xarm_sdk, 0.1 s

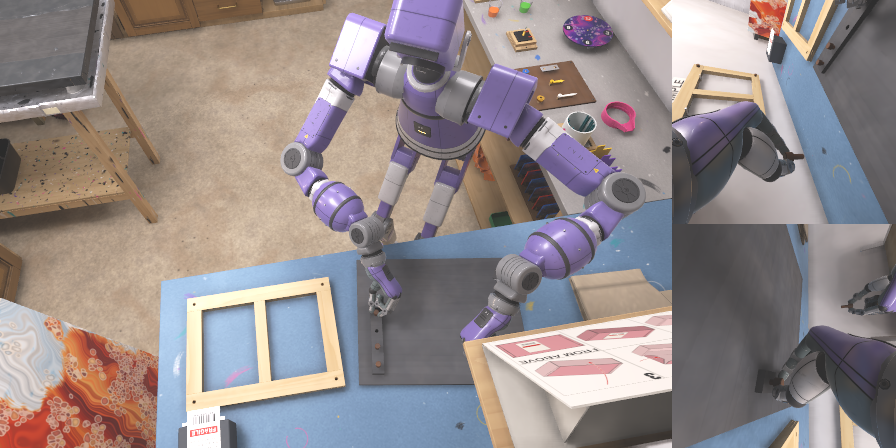R 529 125 42, 67 -1 -74, 1 100 0, 2, tips 15 34 124, 16 57 125, 7 44 73, -10 40 65. L 556 402 167, 43 51 -75, -77 64 0, 1, tips 15 -36 124, 16 -59 125, 7 -45 63, -10 -42 56. Base. Camera 914 285 1230, -41 -29 -87, -52 86 -4
right.set_servo_cartesian([529.2, 125.3, 41.5, -179.9, 42.0, 179.4])
right.set_gripper_position(17)
right.move_thumb(15.3, 33.5, 124.1)
right.move_index(16.1, 57.2, 125.1)
right.move_middle(6.5, 43.6, 73.0)
right.move_ring(-10.4, 40.4, 64.6)
left.set_servo_cartesian([555.8, 402.1, 166.5, 179.9, 41.5, -130.1])
left.set_gripper_position(7)
left.move_thumb(15.0, -35.9, 124.1)
left.move_index(15.8, -58.6, 125.1)
left.move_middle(6.8, -44.8, 63.4)
left.move_ring(-10.0, -42.4, 55.6)
base.move(0.0, 0.0, 0.0)

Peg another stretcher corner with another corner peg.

right.set_gripper_position(0)
right.move_thumb(17.1, 49.8, 118.4)
right.move_index(18.8, 41.6, 118.7)
right.move_middle(6.5, 43.6, 69.9)
right.move_ring(-10.4, 40.4, 61.6)
left.set_servo_cartesian([555.8, 402.1, 166.6, 179.9, 41.5, -130.2])
left.set_gripper_position(0)
left.move_thumb(16.8, -51.2, 118.0)
left.move_index(18.6, -43.0, 119.0)
left.move_middle(6.8, -44.8, 63.3)
left.move_ring(-10.0, -42.0, 56.2)
base.move(-0.2, 0.1, 0.0)
